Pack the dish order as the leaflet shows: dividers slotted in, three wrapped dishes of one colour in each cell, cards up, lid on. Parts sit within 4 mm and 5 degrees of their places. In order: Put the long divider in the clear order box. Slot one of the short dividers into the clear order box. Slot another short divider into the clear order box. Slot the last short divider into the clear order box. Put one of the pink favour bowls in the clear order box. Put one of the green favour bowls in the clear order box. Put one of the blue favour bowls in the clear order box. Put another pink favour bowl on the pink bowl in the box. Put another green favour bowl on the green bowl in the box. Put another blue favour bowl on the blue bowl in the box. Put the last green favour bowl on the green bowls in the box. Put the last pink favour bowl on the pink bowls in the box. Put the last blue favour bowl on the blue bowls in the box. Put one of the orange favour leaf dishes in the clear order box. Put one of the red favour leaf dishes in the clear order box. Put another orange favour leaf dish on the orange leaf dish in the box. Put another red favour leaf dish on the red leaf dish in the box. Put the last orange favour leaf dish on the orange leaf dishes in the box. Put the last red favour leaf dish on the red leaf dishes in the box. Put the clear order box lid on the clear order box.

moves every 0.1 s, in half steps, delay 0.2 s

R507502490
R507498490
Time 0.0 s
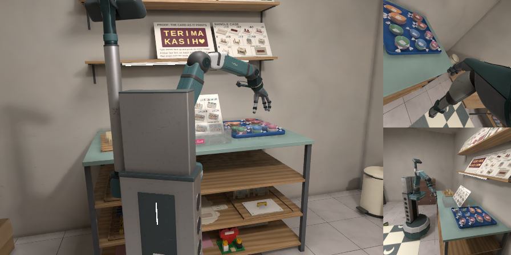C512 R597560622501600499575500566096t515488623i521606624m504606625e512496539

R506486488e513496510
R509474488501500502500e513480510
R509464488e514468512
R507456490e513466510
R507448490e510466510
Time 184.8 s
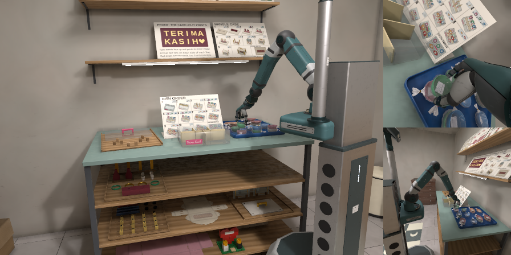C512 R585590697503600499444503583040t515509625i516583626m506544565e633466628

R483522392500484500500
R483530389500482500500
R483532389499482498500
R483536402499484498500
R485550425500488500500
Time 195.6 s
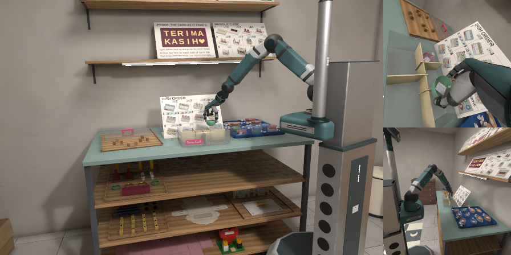C512 R533583676501600500420501559040t515509625i515584626m506544565e612474620

R464500502
hold
hold
R500500493
hold
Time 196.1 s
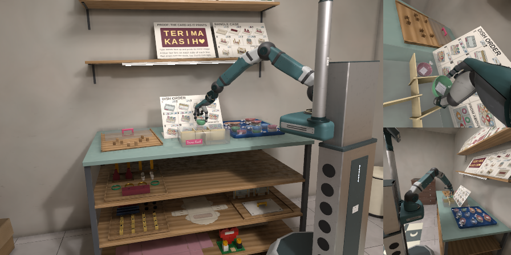C512 R517583681500600499419501558040t515509625i515584626m506544565e606482622

R498508494
R498522491504500502500
R498536491505500504500
R498546491
R498550494
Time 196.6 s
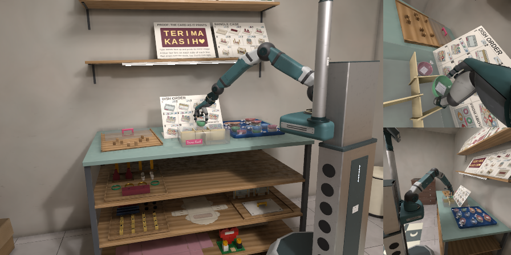C512 R517586681498600500418499558040t515509625i515584626m506544565e605483623

R498550494
R500548493
R498548491
R498544491
R500534493
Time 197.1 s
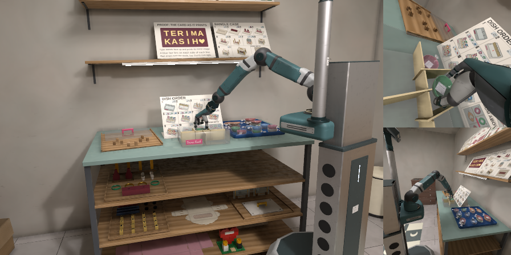C512 R517599681498600501418498558040t515509625i515584626m506544565e602489625

R498522494
R498516494
R500510493
R500504493
hold
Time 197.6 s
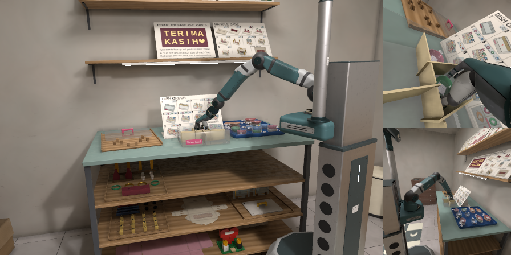C512 R517606681498600501418498558040t515509625i515584626m506544565e599494627

hold
Rt500503500i500497500
Rt500501500i500499500
Rt500498500i500502500
Rt500496500i500504500
R497500492
R497500492m500500501
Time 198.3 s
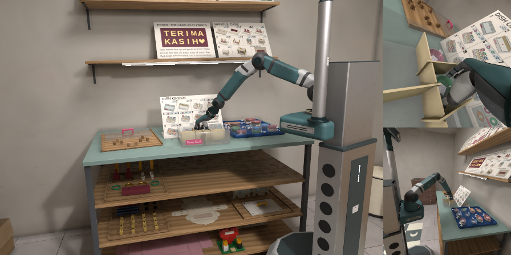C512 R517606681498600501418498558041t515509625i515585626m506544565e599494627

R497496492t500498500i500502500m500500505
R500486493m500500506
R500472493m500500506
R500456493t500499500m500500504
R498444491m500500503
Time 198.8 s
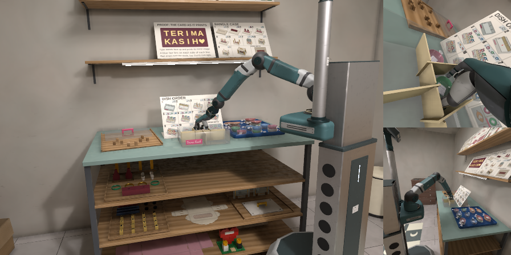C512 R517605681498600501418498558047t515505625i515589626m506543569e600494627

R497436492
R498442494
R498456494502500499500
R498474494
R498488491
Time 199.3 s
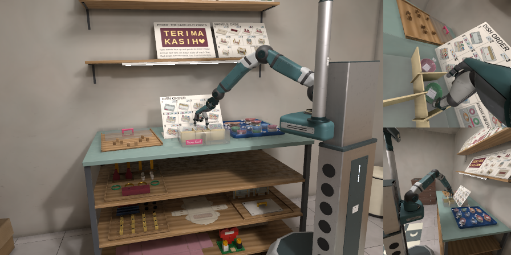C512 R517591681497600501418497558048t515504625i515589626m506543574e604485624

hold
hold
hold
R506502495t500498500i500502500
R523502500500504500500
R546500505500508500500
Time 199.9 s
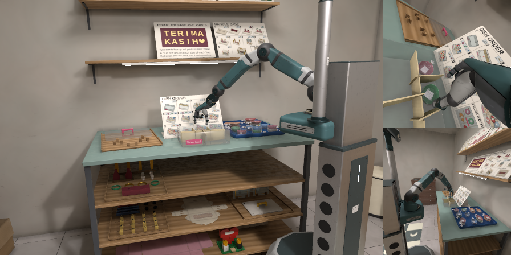C512 R517587681498600501418498557048t515504625i515589626m506543574e605483623

R573500510502510499500
R589502515502512499500
R597502518500514497500
R600502519500514497500
R603504519500516497500
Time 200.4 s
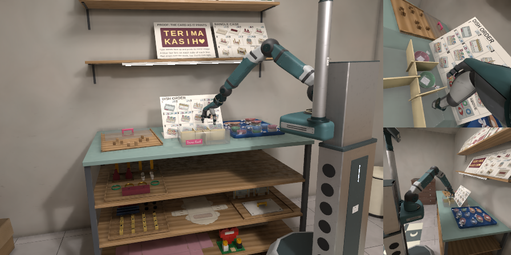C512 R532587684498600501422497563050t515502625i515591626m506543574e612477624

R604502521500516497500
R604502521500516497500
R605502522500518497500
R605504522499518498500
R604502524499520498500
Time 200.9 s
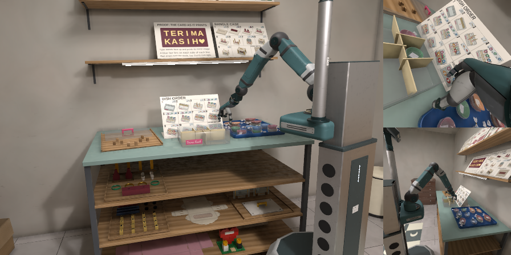C512 R556588690499600502431498572050t515502625i515591626m506543574e624469625

R607502524500520497500
R608504525500520497500
R608502525500520497500
R607502524500520497500
R603502522499520498500
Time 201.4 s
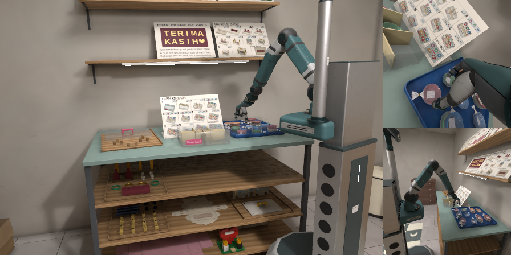C512 R587588697500600501446499584050t515502625i515591626m506543574e635465626

R587502519499518498500
R567502514500512500500
R543502510502506499500
R524500505
hold
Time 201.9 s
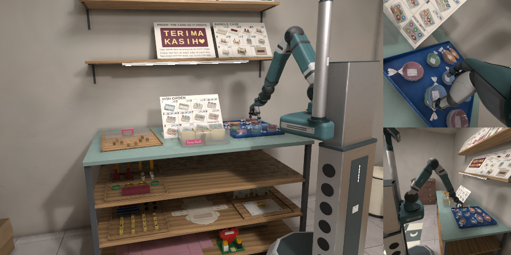C512 R609589702501600501461500592050t515502625i515591626m506543574e644463627

R506500501500500500500
hold
R504508499
R507524500
R509540498500502500500
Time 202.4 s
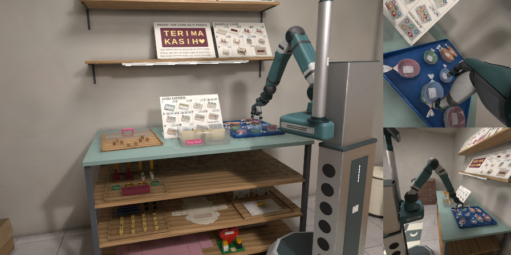C512 R611588703502600501462500592050t515502625i515591626m506543574e644463628

R507550500
R506548498
R504536499500500500500
R504522499
hold
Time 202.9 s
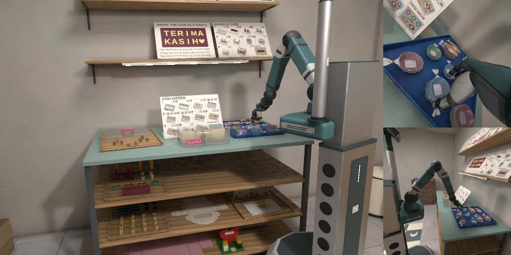C512 R612598703502600501463500593050t515502625i515591626m506543574e642468634

hold
hold
Rt500503500i500497500
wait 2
Rt500503500i500498500
Ri500498500
Ri500498500
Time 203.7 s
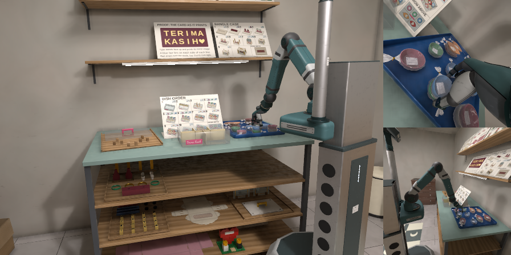C512 R612601703502600501463500593045t515506625i515588626m506543574e642470636

Rt500503500i500497500
hold
Ri500498500
Rt500498500i500502500
Rt500502500i500498500m500500499
Rt500505500i500495500m500500497
hold
Rt500505500i500495500m500500497
Rm500500497
Rt500505500m500500497
Ri501495500m500500497
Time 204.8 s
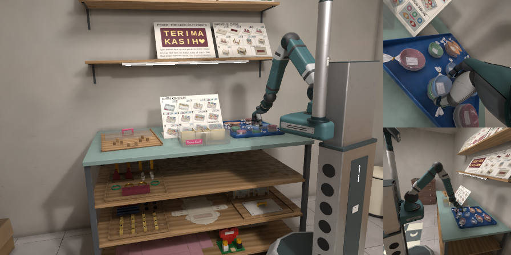C512 R612601703502600501463500593040t515509625i515584626m506543570e642470636

Rm500500497
Rm500500497
hold
hold
R504492499
R504476499
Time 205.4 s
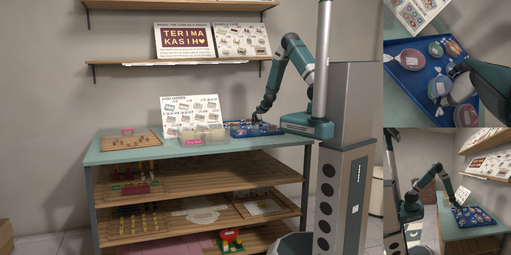C512 R612601703502600501463500593040t515509625i515584626m506544565e642470636

R503454498
R502434496
R492432483500496500500
R474452457500490500500
R454482434500484500500
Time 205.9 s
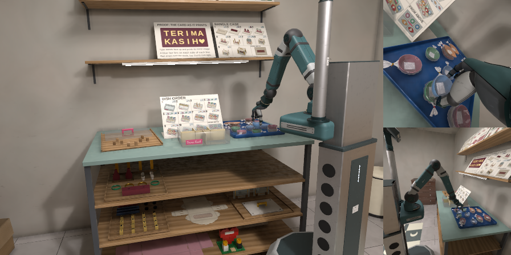C512 R612592703502600501463500593040t515509625i515584626m506543565e644464630

R445506421500480500500
R441518417498478501500
R439522414498478501500
R436522413498476501500
R435522412498476501500
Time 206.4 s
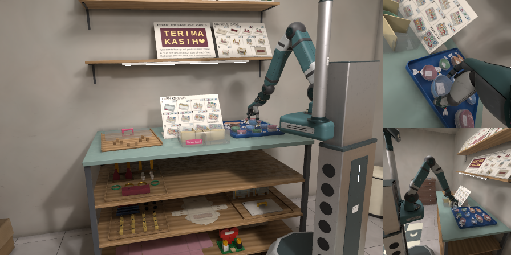C512 R601587687502600501449500586040t515509625i515584626m506543565e642459620

R435524412498476501500
R437526415500476500500
R445534426500480500500
R463548448498486501500t500506499i500494499m500501499
R477554470
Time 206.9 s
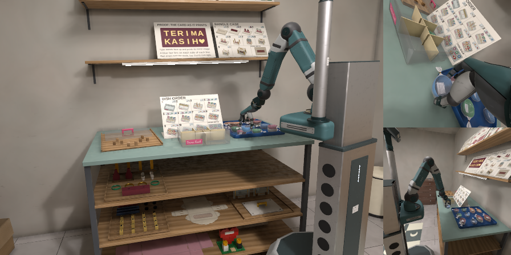C512 R587592667502600501433500574039t515509625i515584626m506543565e633460615

R488552484
R494540489
R497526492
R498514494
R498508494
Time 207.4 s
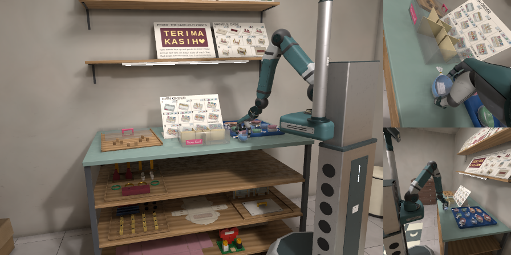C512 R581605659501600501427501568039t515510624i515583625m506544564e623468621

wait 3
Rt500503500i500497500
Rt500501500i500499500
Rt500498500i500502500
Rt500496500i500504500
Rt500492500i500508500m500500502
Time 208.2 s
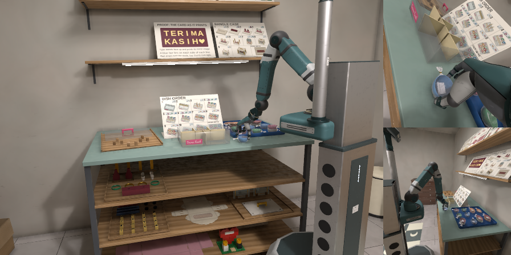C512 R581607658501600501427500568040t515509624i515584625m506544564e622469622

Rt500494500m500499505
Ri500503500m500499507
Rm500500506
Rm500500505
hold
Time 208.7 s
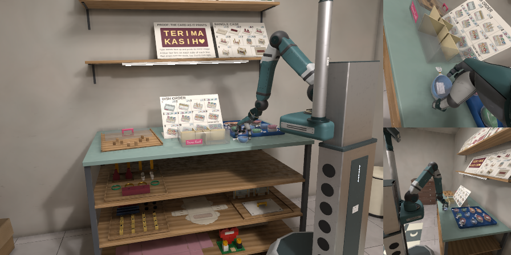C512 R581607658501600501427500568051t515502624i515592625m506543570e622469622

hold
hold
R499494496
R499480496
R495466491498498497500
R492454483492498493500
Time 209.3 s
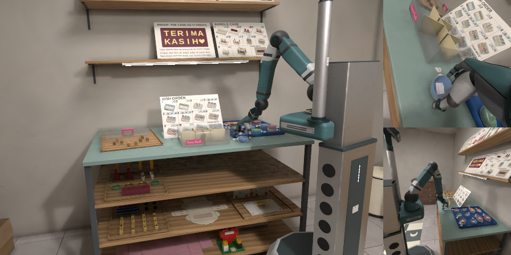C512 R581606659501600501427500568051t515502624i515591625m506543574e622469622

R489456473485500487500
R485472464477500480500
R482484461475500477500
R482490461475500477500
R483492465480500480500
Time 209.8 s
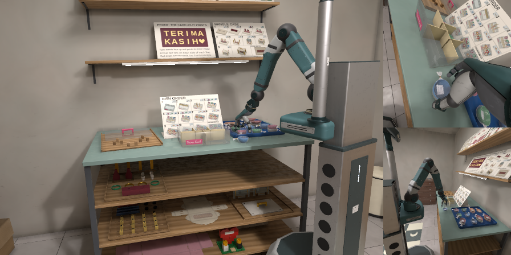C512 R579597653512598487427518566051t515502624i515591625m506543574e628461614

R486494473486498485500
R490498480491500489500
R495500486496500495500
hold
hold
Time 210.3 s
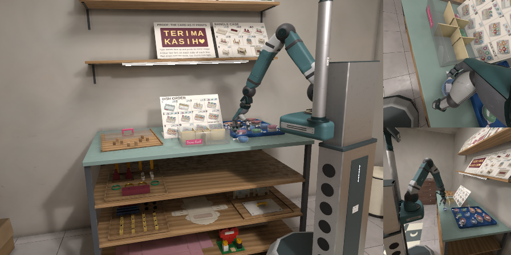C512 R577595647526593473431537562051t515502624i515591625m506543574e626462612

hold
R498510494
R500526493500502500500
R499542496
R497548500
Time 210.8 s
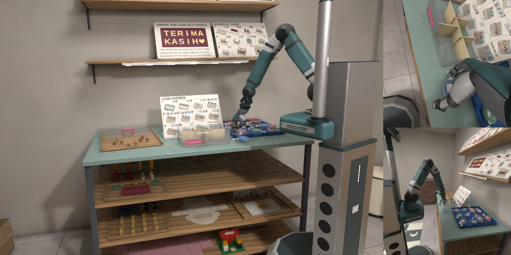C512 R577596646526593473431537562051t515502624i515591625m506543574e626462612

R495542509502500499500
R494522528
R497506542503500498500
R505500546503498498500
R515502546503498498500
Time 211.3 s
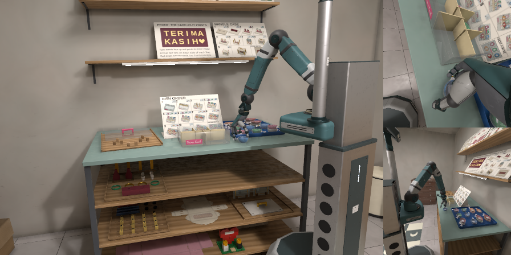C512 R576605651527593473431538562051t515502624i515591625m506543574e620468618

R525500542503498498500
R535500536503498498500
R542500528503498498500
R544500521503498498500
R540500512
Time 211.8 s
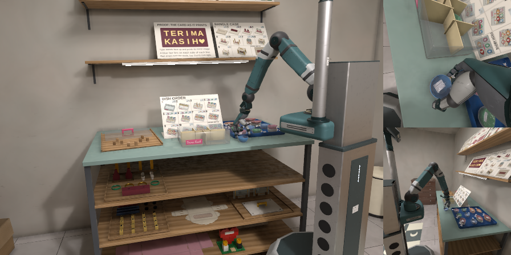C512 R582605663530592476431538562051t515502624i515591625m506543574e622470624

R531500504502500499500
R516502501
hold
hold
hold
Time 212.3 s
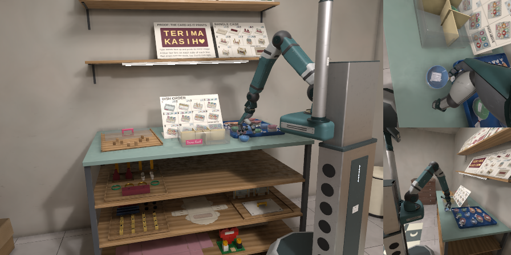C512 R589605666531592478431538562051t515502624i515591625m506543574e626468625

R509500495
R522500493500504500500
R533500490500506500500
R531502488
R518494491500502500500
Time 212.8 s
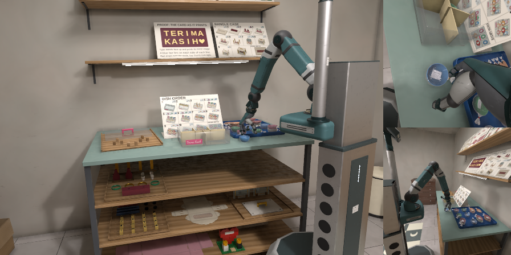C512 R592605665531592477433538563051t515502624i515591625m506543574e627468625

R503482498
R492470499505500504500
R481460495513498510500
R475462487519498515500
R469476483523496520500
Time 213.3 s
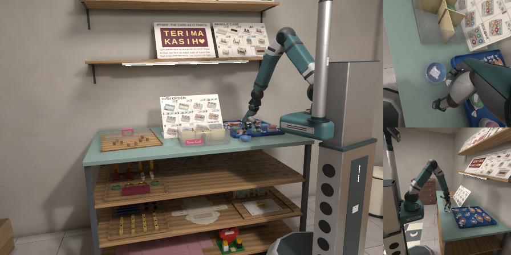C512 R594600665528594479433535565051t515502624i515591625m506543574e631465623

R468490482524496522500
R469496483523498523500
R474496482519498521500
R481498485514498515500
R486500488507498510500
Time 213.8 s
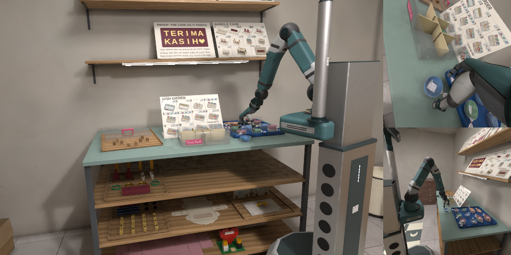C512 R586595662510600499426508567051t515502624i515591625m506543574e633460616

R491500492504500505500
hold
hold
hold
R500508497500502500500
R502522499497508502500
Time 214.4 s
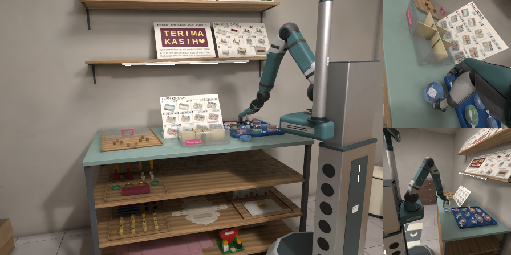C512 R584594661503600504426500567051t515502624i515591625m506543574e632460615

R503536500495510504500
R503548500495510504500
R502550499498508504500
R500540497
R500524497
